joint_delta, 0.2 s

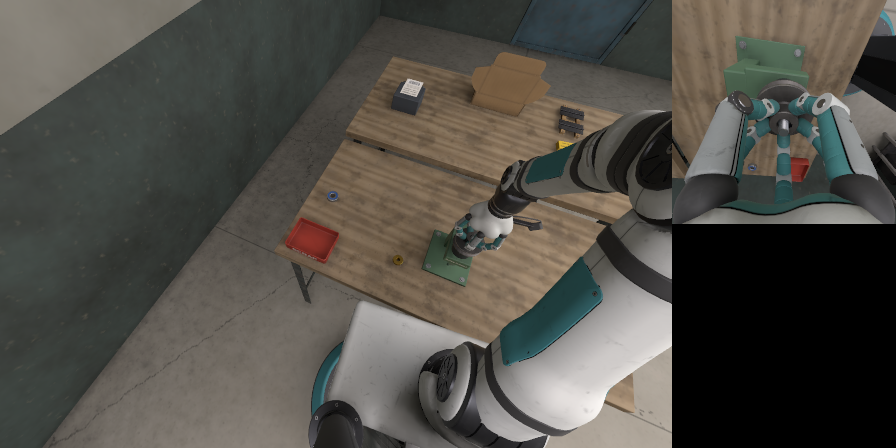R joints 5 18 128 0 35 -133, 467 -35 224, 0 0 -100, -61 79 0, 29, tips 0 -23 145, 21 -7 145, 13 18 146, -14 18 146, -22 -8 146. Torso joints 754. Camera 6 208 923, 47 16 -87, 33 -94 0

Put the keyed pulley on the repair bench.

R501466497500536499485t500515492i479507487m486482487r514481486l522509486
